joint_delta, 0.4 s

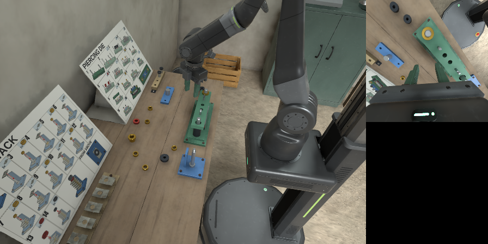R joints 16 30 104 -1 47 -65, 423 -172 137, -1 -1 -100, -76 65 0, 42. Torso joints 465. Base. Camera 381 665 775, 6 -71 -70, -99 -14 6

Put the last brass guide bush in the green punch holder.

R396564435504500601500 B500500500
